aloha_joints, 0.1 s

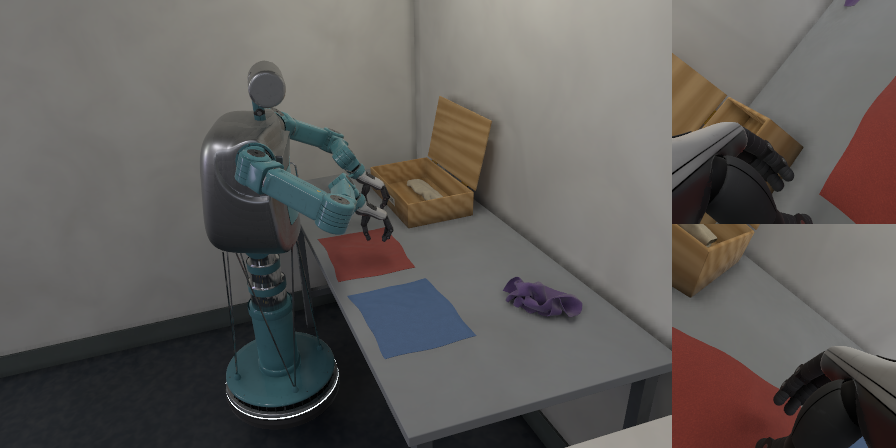R joints 77 39 -97 129 30 -88 96, 420 -120 88, -2 0 -100, 100 -3 -2, 36, tips 15 21 124, 21 72 126, 4 72 126. L joints 62 39 -78 128 26 -92 79, 430 118 94, -1 0 -100, -100 3 1, 36, tips 15 -21 124, 21 -73 125, 4 -72 125. Torso joints 311. Base. Camera 363 -1770 963, -4 90 -44, 100 0 -8
[1.074, 0.681, -1.357, 2.225, 0.452, -1.598, 1.382, 0.38, 0.015, -0.021, 0.124, 0.021, -0.073, 0.125, 0.004, -0.072, 0.125, 1.348, 0.682, -1.687, 2.245, 0.524, -1.535, 1.669, 0.38, 0.015, 0.021, 0.124, 0.021, 0.072, 0.126, 0.004, 0.072, 0.126, 0.311, 0.000, 0.000, 0.000]

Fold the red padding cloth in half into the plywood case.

[1.062, 0.669, -1.366, 2.218, 0.433, -1.596, 1.389, 0.38, 0.015, -0.021, 0.124, 0.021, -0.073, 0.125, 0.004, -0.072, 0.125, 1.344, 0.668, -1.685, 2.237, 0.521, -1.539, 1.671, 0.38, 0.015, 0.021, 0.124, 0.021, 0.072, 0.126, 0.004, 0.072, 0.126, 0.311, 0.000, 0.000, 0.000]
